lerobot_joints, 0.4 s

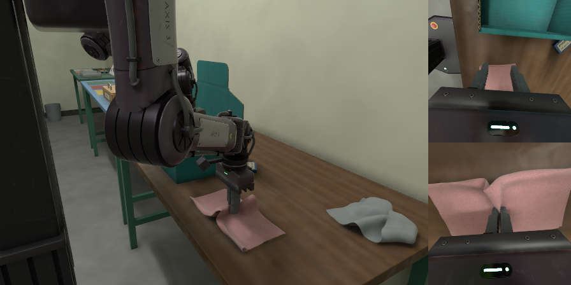R joints -4 4 -38 81 -4 -76 42, 337 -13 28, 0 1 -100, 0 100 1, 3. L joints 11 51 -53 116 -60 -57 30, 310 176 132, 18 0 -98, 98 1 18, 42. Torso joints 944. Base. Camera -32 -578 446, 46 83 -33, 88 -48 0
{"right_j1.pos": -3.6, "right_j2.pos": 3.6, "right_j3.pos": -38.2, "right_j4.pos": 80.9, "right_j5.pos": -3.8, "right_j6.pos": -75.7, "right_j7.pos": 41.7, "right_grip.pos": 3, "left_j1.pos": 10.7, "left_j2.pos": 50.6, "left_j3.pos": -52.9, "left_j4.pos": 116.2, "left_j5.pos": -60.1, "left_j6.pos": -57.0, "left_j7.pos": 30.4, "left_grip.pos": 38, "t1.pos": 944.3, "forward.pos": 0.0, "left.pos": 0.0, "turn_left.pos": 0.0}

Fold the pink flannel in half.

{"right_j1.pos": -5.2, "right_j2.pos": 4.4, "right_j3.pos": -37.8, "right_j4.pos": 88.3, "right_j5.pos": -3.9, "right_j6.pos": -81.3, "right_j7.pos": 41.6, "right_grip.pos": 5, "left_j1.pos": 10.7, "left_j2.pos": 50.6, "left_j3.pos": -52.9, "left_j4.pos": 116.1, "left_j5.pos": -60.1, "left_j6.pos": -57.0, "left_j7.pos": 30.4, "left_grip.pos": 38, "t1.pos": 944.4, "forward.pos": 0.0, "left.pos": -0.2, "turn_left.pos": 0.0}
